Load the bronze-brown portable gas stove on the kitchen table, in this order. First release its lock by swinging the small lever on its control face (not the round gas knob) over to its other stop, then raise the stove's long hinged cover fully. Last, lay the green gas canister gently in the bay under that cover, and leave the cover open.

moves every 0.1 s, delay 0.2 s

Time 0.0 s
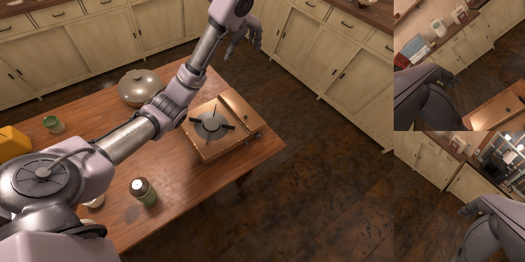C559 R649599198500600500585500553096t515488623i526605624m505606625r484606622l460602603e570523138 L536599378500600500415500447096t515512623i526395624m505394625r484394622l460398603e481613330 E558559

hold
B500499502
B501496508
B503492516
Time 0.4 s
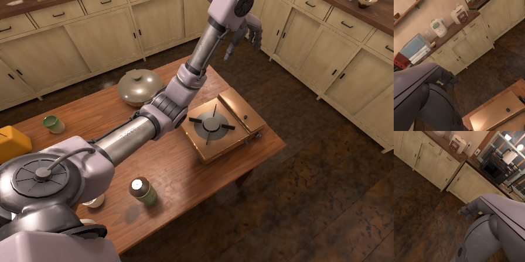C559 R649599198500600500585500553096t515488623i526605624m505606625r484606622l460602603e570523138 L536599378500600500415500447096t515512623i526395624m505394625r484394622l460398603e481613330 E558559

B505487525
B507483532
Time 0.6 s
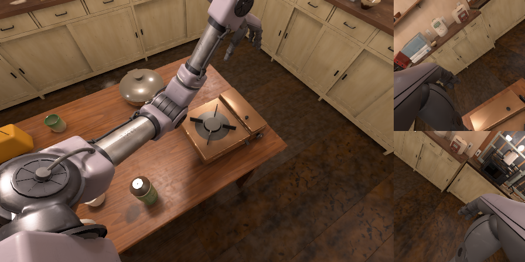C559 R649599198500600500585500553096t515488623i526605624m505606625r484606622l460602603e569523138 L536599378500600500415500447096t515512623i526395624m505394625r484394622l460398603e481613330 E558559

B508480540
B509477547
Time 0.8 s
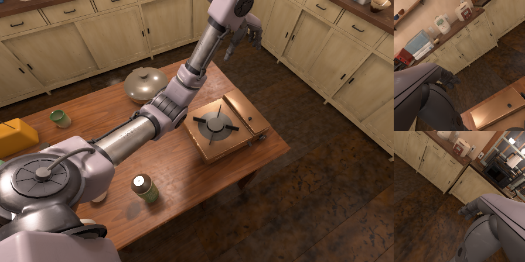C559 R649599198500600500585500553096t515488623i526605624m505606625r484606622l460602603e568523137 L536599378500600500415500447096t515512623i526395624m505394625r484394622l460398603e481613330 E558559

B511473554
B513470559
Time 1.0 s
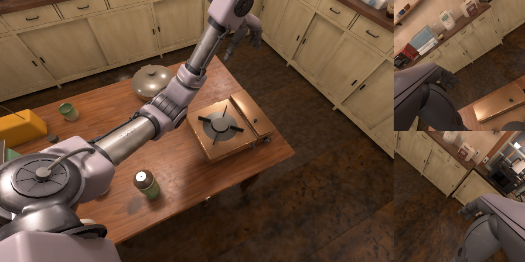C559 R649599198500600500585500553096t515488623i526605624m505606625r484606622l460602603e570523138 L536599378500600500415500447096t515512623i526395624m505394625r484394622l460398603e481613330 E558559

B514468565
B515466570
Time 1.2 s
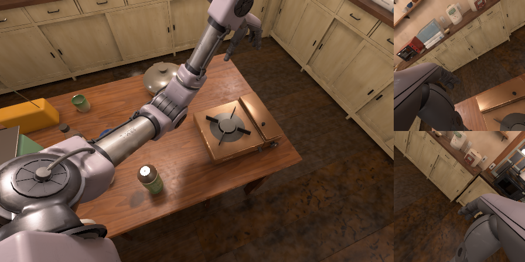C559 R649599198500600500585500553096t515488623i526605624m505606625r484606622l460602603e570523138 L536599378500600500415500447096t515512623i526395624m505394625r484394622l460398603e481613330 E558559

B516463574
B516462575
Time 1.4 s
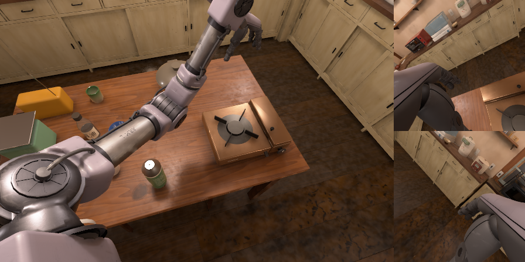C559 R649599198500600500585500553096t515488623i526605624m505606625r484606622l460602603e570523138 L536599378500600500415500447096t515512623i526395624m505394625r484394622l460398603e481613330 E558559

B517461579
B517461580
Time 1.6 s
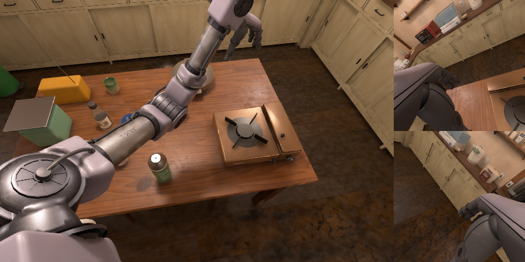C559 R649599198500600500585500553096t515488623i526605624m505606625r484606622l460602603e570523138 L536599378500600500415500447096t515512623i526395624m505394625r484394622l460398603e480613330 E558559

B518460581
B518460581
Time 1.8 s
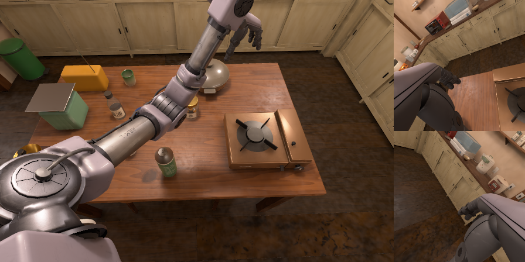C559 R649599198500600500585500553096t515488623i526605624m505606625r484606622l460602603e570523138 L536599378500600500415500447096t515512623i526395624m505394625r484394622l460398603e480613330 E558559

B518460581
B517462578
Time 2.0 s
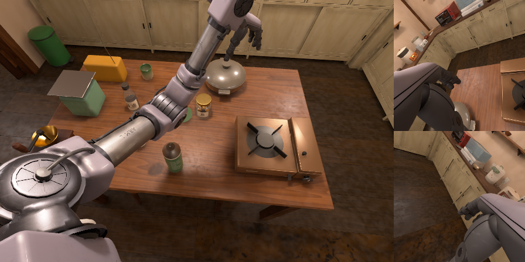C559 R649599198500600500585500553096t515488623i526605624m505606625r484606622l460602603e570523138 L536599378500600500415500447096t515512623i526395624m505394625r484394622l460398603e480613330 E558559

B516462577
B515463574
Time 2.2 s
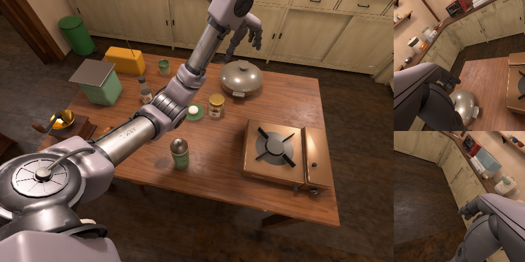C559 R649599198500600500585500553096t515488623i526605624m505606625r484606622l460602603e570523138 L536599378500600500415500447096t515512623i526395624m505394625r484394622l460398603e480613330 E558559

B514466568
B514469563
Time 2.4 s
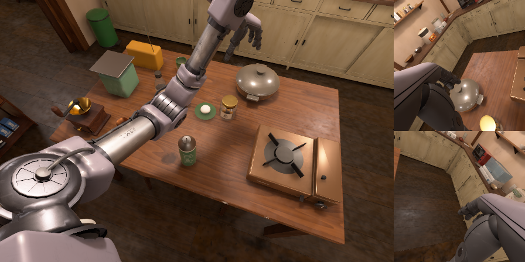C559 R649599198500600500585500553096t515488623i526605624m505606625r484606622l460602603e570523138 L536599378500600500415500447096t515512623i526395624m505394625r484394622l460398603e480613330 E558559

B513471560
B511474553
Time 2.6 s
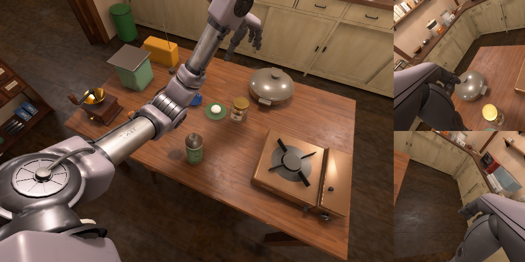C559 R649599198500600500585500553096t515488623i526605624m505606625r484606622l460602603e570523138 L536599378500600500415500447096t515512623i526395624m505394625r484394622l460398603e480613330 E558559

B509477547
B507480538
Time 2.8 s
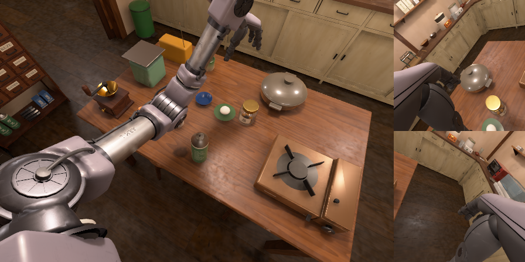C559 R649599198500600500585500553096t515488623i526605624m505606625r484606622l460602603e567523137 L536599378500600500415500447096t515512623i526395624m505394625r484394622l460398603e482613330 E558559

B506484530
B505489523
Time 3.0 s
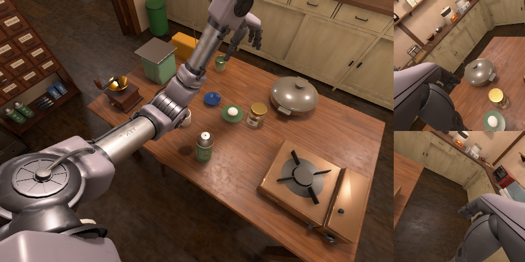C559 R649599198500600500585500553096t515488623i526605624m505606625r484606622l460602603e568523138 L536599378500600500415500447096t515512623i526395624m505394625r484394622l460398603e481613330 E558559

B503493516
B501496508
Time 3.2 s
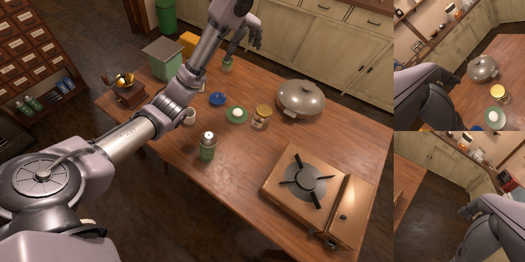C559 R649599198500600500585500553096t515488623i526605624m505606625r484606622l460602603e570523138 L536599378500600500415500447096t515512623i526395624m505394625r484394622l460398603e480613330 E558559

hold
hold
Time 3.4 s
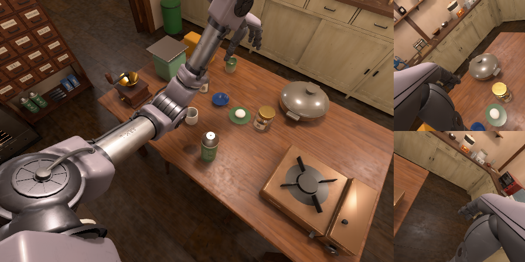C559 R649599198500600500585500553096t515488623i526605624m505606625r484606622l460602603e569523138 L536599378500600500415500447096t515512623i526395624m505394625r484394622l460398603e481613330 E558559

hold
hold
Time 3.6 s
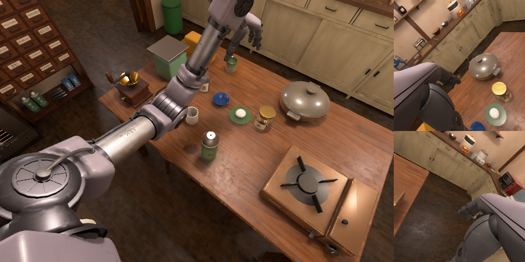C559 R649599198500600500585500553096t515488623i526605624m505606625r484606622l460602603e570523138 L536599378500600500415500447096t515512623i526395624m505394625r484394622l460398603e481613330 E558559

R500501500 L500501500
R500505500e500505500 L500505500e500505500
R500512500e500512500 L500512500e500512500
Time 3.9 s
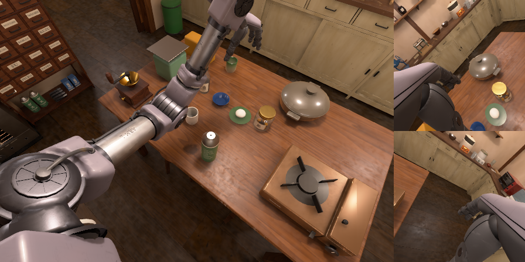C559 R649599198500600500585500553096t515488623i526605624m505606625r484606622l460602603e570523138 L536599378500600500415500447096t515512623i526395624m505394625r484394622l460398603e481613330 E558559

R500519500e500519500 L500519500e500519500
R500524500e501522500 L500524500e499523500
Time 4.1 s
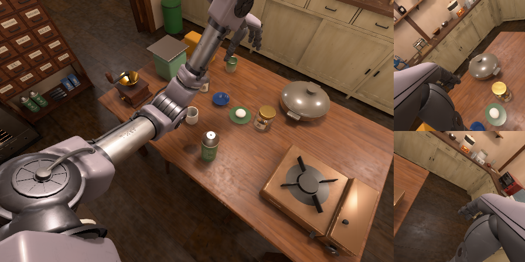C559 R649599198500600500585500553096t515488623i526605624m505606625r484606622l460602603e570523138 L536599378500600500415500447096t515512623i526395624m505394625r484394622l460398603e480613330 E558559

R500525500e501522500 L500525500e498523500
R500523500e501521500 L500523500e498522500
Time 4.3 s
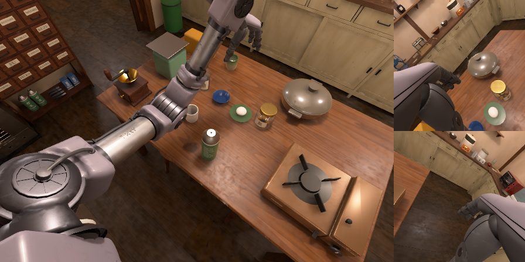C559 R649599198500600500585500553096t515488623i526605624m505606625r484606622l460602603e570522138 L536599378500600500415500447096t515512623i526395624m505394625r484394622l460398603e480612330 E558559

R500521500e500521500 L500521500e499521500
R500519500e500520500 L500519500e500520500
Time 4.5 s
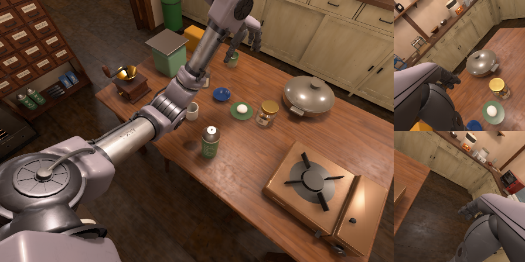C559 R649600198500600500585500553096t515488623i526605624m505606625r484606622l460602603e570522138 L536601378500600500415500447096t515512623i526395624m505394625r484394622l460398603e480613329 E558559

R500519500e500520500 L500519500e500519500
R500519500e500520500 L500519500e500519500
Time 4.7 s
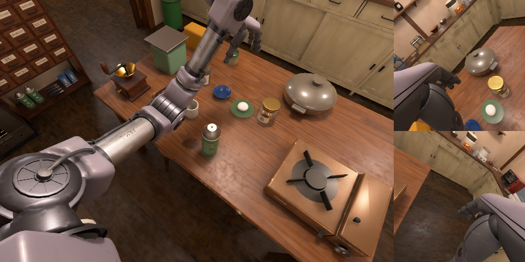C559 R649600198500600500585500553096t515488623i526605624m505606625r484606622l460602603e570522138 L536601378500600500415500447096t515512623i526395624m505394625r484394622l460398603e480613329 E558559

R500520500e500520500 L500520500e500520500
R500519500e500520500 L500519500e500519500
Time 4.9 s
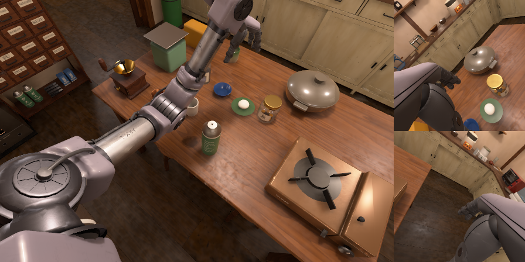C559 R649600198500600500585500553096t515488623i526605624m505606625r484606622l460602603e570523138 L536601378500600500415500447096t515512623i526395624m505394625r484394622l460398603e480614329 E558559

R500518500e499519500 L500517500e501518500
R500514500e498518500 L500514500e503516501
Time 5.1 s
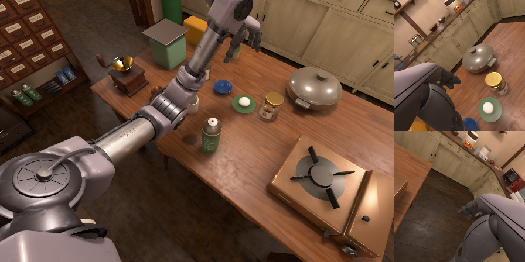C559 R649600198500600500585500553096t515488623i526605624m505606625r484606622l460602603e570523138 L536601378500600500415500447096t515512623i526395624m505394625r484394622l460398603e480614329 E558559

R500508500e498512500 L500508500e503511501
L500502500
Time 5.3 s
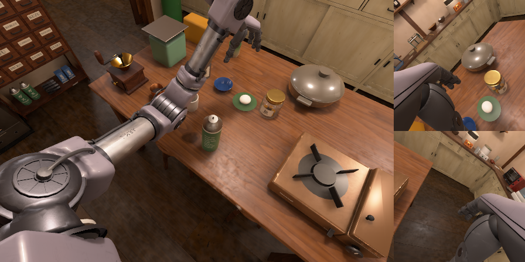C559 R649600198500600500585500553096t515488623i526605624m505606625r484606622l460602603e570523138 L536600378500600500415500447096t515512623i526395624m505394625r484394622l460398603e480614330 E558559

hold
hold
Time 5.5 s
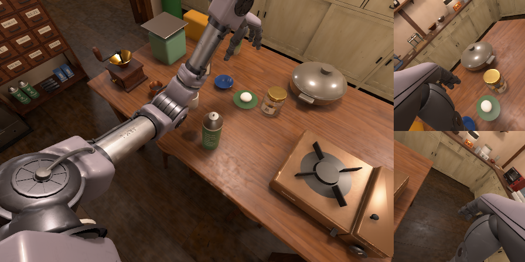C559 R649598198500600500585500553096t515488623i526605624m505606625r484606622l460602603e570523138 L536598378500600500415500447096t515512623i526395624m505394625r484394622l460398603e481613330 E558559

hold
hold
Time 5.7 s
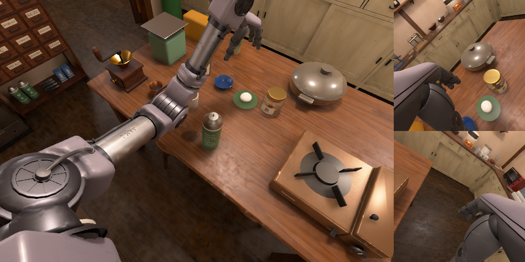C559 R649598198500600500585500553096t515488623i526605624m505606625r484606622l460602603e570523138 L536599378500600500415500447096t515512623i526395624m505394625r484394622l460398603e481613330 E558559

E490498
E466494
E433489
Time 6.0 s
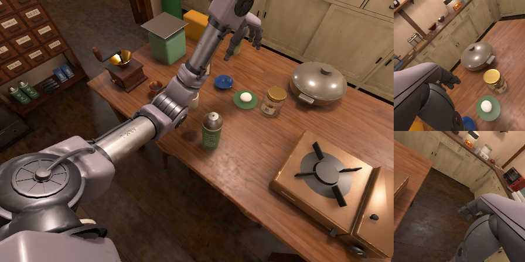C559 R649598198500600500585500553096t515488623i526605624m505606625r484606622l460602603e570523138 L536599378500600500415500447096t515512623i526395624m505394625r484394622l460398603e481613330 E558559

E401484
E383481
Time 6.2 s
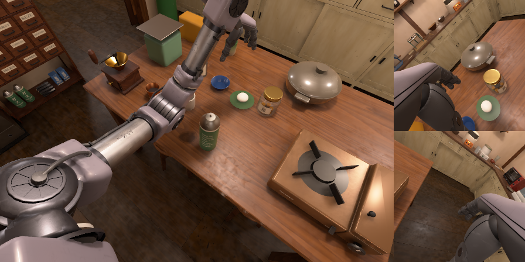C558 R651599204500600500582500557096t515488623i526605624m505606625r484606622l460602603e574523141 L530599379500600500418500443096t515512623i526395624m505394625r484394622l460398603e476613329 E555558

E380480
E395482
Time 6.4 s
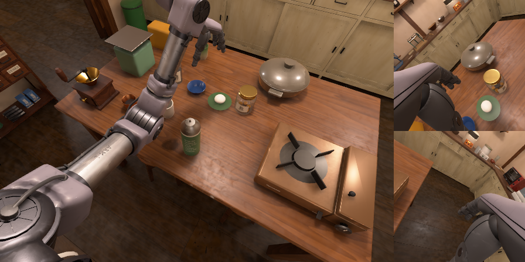C556 R652600242500600500565500576096t515488623i526605624m505606625r484606622l460602603e594524162 L491600381500600500435500424096t515512623i526395624m505394625r484394622l460398603e452614319 E541556

E425487
hold
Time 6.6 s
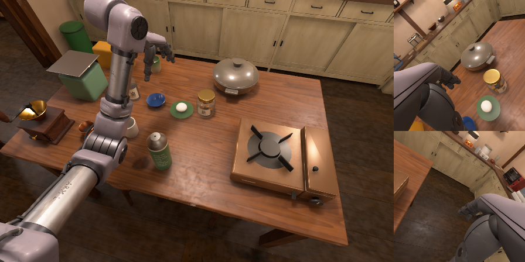C553 R644600281500600500543500590096t515488623i526605624m505606625r484606622l460602603e608525188 L452600373500600500457500410096t515512623i526395624m505394625r484394622l460398603e431615302 E526554

hold
hold
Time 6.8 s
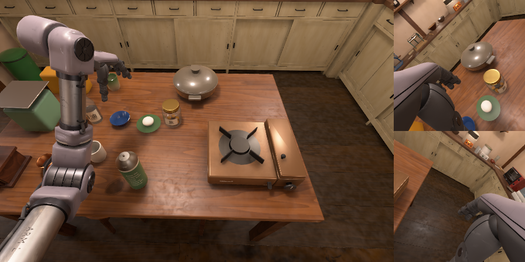C552 R633601303500600500528500596096t515488623i526605624m505606625r484606622l460602603e614525206 L429601362500600500472500404096t515512623i526395624m505394625r484394622l460398603e420616290 E516552

hold
hold
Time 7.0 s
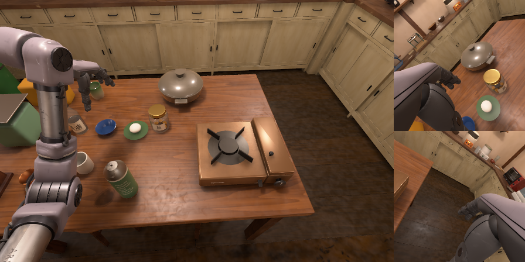C551 R631601307500600500525500597096t515488623i526605624m505606625r484606622l460602603e614525209 L425601360500600500475500403096t515512623i526395624m505394625r484394622l460398603e418616287 E515552

hold
hold
hold
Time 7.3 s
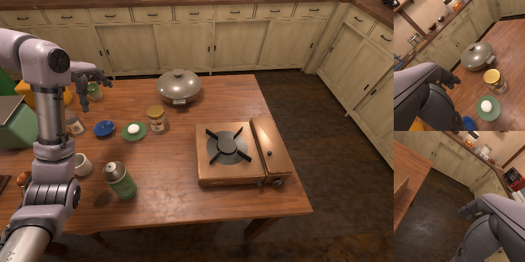C551 R631601308500600500524500597096t515488623i526605624m505606625r484606622l460602603e614525210 L425601360500600500476500403096t515512623i526395624m505394625r484394622l460398603e418616286 E514552

Lr501508501l500501501
Lr503538496l504520506
Lr505563470l511551498
Lr504555450l512562471
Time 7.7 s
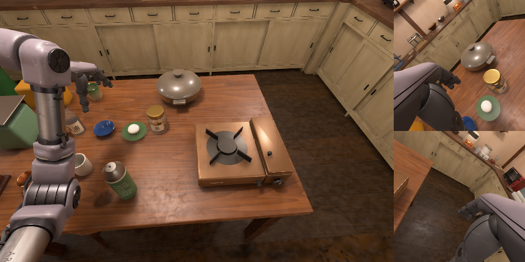C551 R631601308500600500524500597096t515488623i526605624m505606625r484606622l460602603e614525210 L425601360500600500476500403096t515512623i526395624m505394625r485406623l461402605e418616286 E514552

Lr502530453l508543452
Lr500506471l503516461
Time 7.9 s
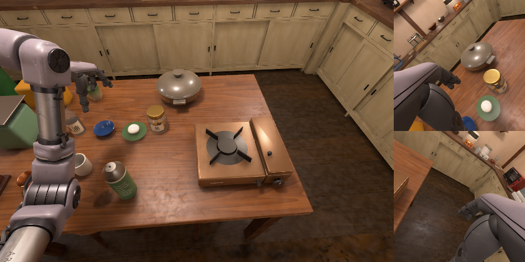C551 R631601308500600500524500597096t515488623i526605624m505606625r484606622l460602603e614525210 L425601360500600500476500403096t515512623i526395624m505394625r488446607l468433608e418616286 E514552

Lr500500490l500501482
Lr500499495l500500495
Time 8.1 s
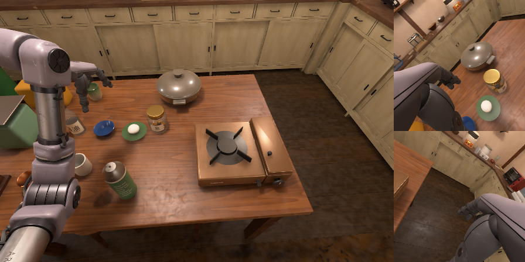C551 R631601308500600500524500597096t515488623i526605624m505606625r484606622l460602603e614525210 L425601360500600500476500403096t515512623i526395624m505394625r489461571l473463566e418616286 E514552

Ll500499497
Rr501492501l500499501
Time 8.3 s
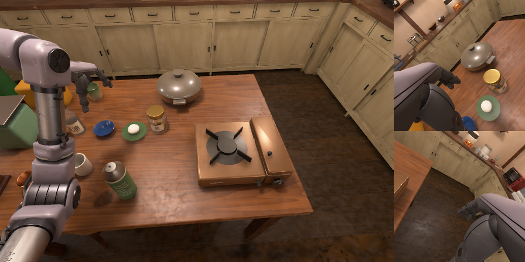C551 R631601308500600500524500597096t515488623i526605624m505606625r484606622l460602603e614525210 L425601360500600500476500403096t515512623i526395624m505394625r489460567l473463562e418616286 E514552

Rr503462496l504480506
Rr505437470l511449498
Rr504445450l512438471
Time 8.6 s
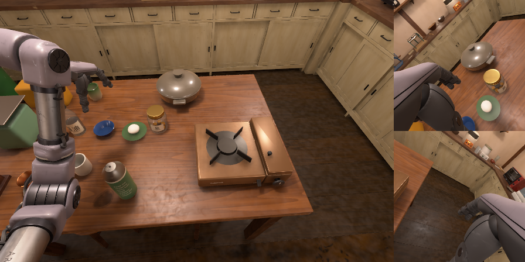C551 R631601308500600500524500597096t515488623i526605624m505606625r484605622l460602603e614525210 L425601360500600500476500403096t515512623i526395624m505394625r489460566l473463560e418616286 E514552

Rr502471454l508457452
Rr500494474l503484461
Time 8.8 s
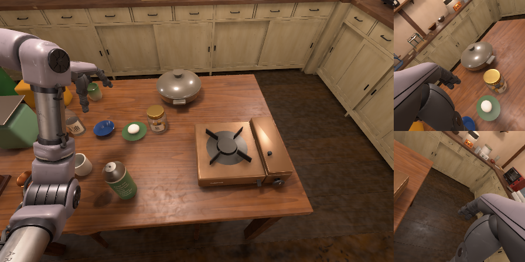C551 R631601308500600500524500597096t515488623i526605624m505606625r488554607l468567608e614525210 L425601360500600500476500403096t515512623i526395624m505394625r489460566l473462560e418616286 E514552

Rr500499491l500499482
Rr500500494l500500495
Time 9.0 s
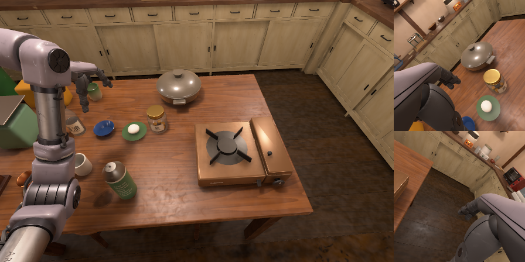C551 R631601308500600500524500597096t515488623i526605624m505606625r489540574l473536571e614525210 L425601360500600500476500403096t515512623i526395624m505394625r489460566l473462560e418616286 E514552

R500500500500499502500t500503501i500497501m500497500r500501496l500501497 L504500503500501499500t500497501i500503501m500503500
R499500500501496505500t500507501i499493501m500493500 L511500507499504498500t500495501i500505501m500505500
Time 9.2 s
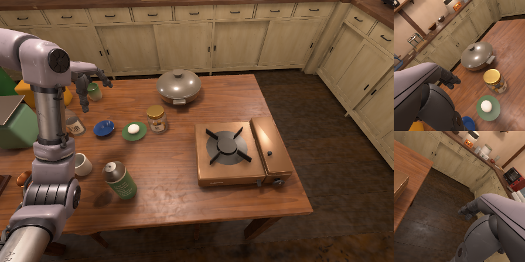C551 R631601308500600500524500597096t515488623i526605624m505606625r489539570l473537563e614525210 L425601360500600500476500403096t515512623i526395624m505394625r489460566l473462560e418616286 E514552

R499500499504493507500t500510501i499490501m500490500 L520500512499507496500m500505500
R499501498507490509500t500511501i499490500m500489500 L529501516499510494500t500496501i500505500m500505500
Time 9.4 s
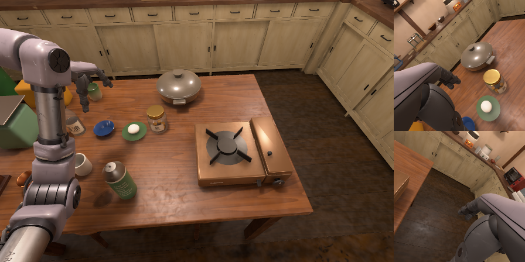C551 R630601308499600500524500597096t515488623i526605625m505606625r489540567l473537561e615526210 L425601360501600500475500403096t515512623i526395625m505394625r489460566l473462560e418616287 E514552

R500506495510489509500t500510500i499490500m500489500 L535503517498512494500t500494500i500505500m500505500
R500513492513489507500t500511500i499490500m500489500 L538503515498512494500m500505500
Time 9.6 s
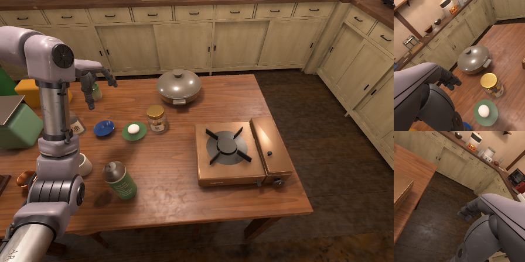C551 R630601308492600503517498599086t515496624i525596626m505598625r489540566l473538560e619530206 L431601363505600499468500405093t515507624i525400626m505399625r489460566l473462560e424613289 E514552

R495523488515490502500t500501500i500499500m500499500 L538504512498512494500i500505500m500505500
R489533483515492498500t500511500i500495500m500494500r500500499l500500498 L538507509498512495500t500496500i500504500m500505500
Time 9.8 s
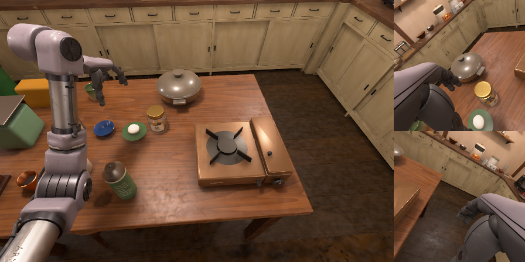C551 R629603307485598511509491599074t515502625i524591626m505591625r489540566l473538560e623536201 L439602367509600496459500409086t515504625i525403626m505402625r489460566l473462560e429610292 E514552

R484536482515494496500t500501500i500500499m500499500r500500499l500500499 L539509506497511496500t500494500i500504500m500505500
R482532483513496495500t500503500i500496500m500495500r500499500 L540511503498511496500i500504500m500505500
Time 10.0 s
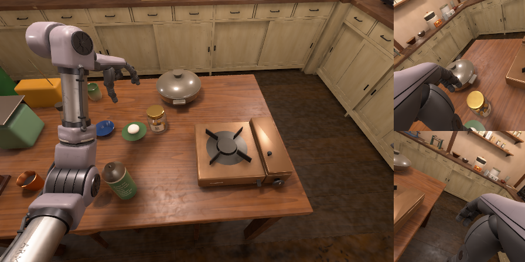C551 R629607305483597518503482598067t515506625i524587626m505588625r489540566l473538560e626540197 L446603369512599494453500412082t515502624i525405626m505404625r489460566l473462560e431609292 E514552

R483524486510498495500t500503500r500500501 L538512501499511496500t500495500i500504500m500505500
R485519488509500496500t501518498i499491500m500490499r500500498l500500499 L537514499499512497500t500495500i500504500m500505500
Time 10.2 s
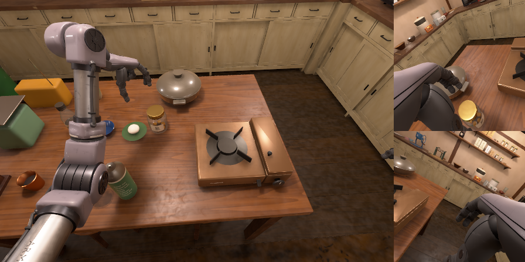C551 R624616301485594531497469595062t515509625i524586625m505586625r489540566l473538559e632555186 L457605370515598489444500417075t515498624i525408626m505408625r489460566l473462560e439608294 E514552

R485516488508501497500t500499500i500499500m500499500r500501500l500500501 L538515497500512497500t500495500i500504500m500505500
R484514489507501497500t500501500i500498500m500498500 L538516496501512496500t500495500i500504500m500505500
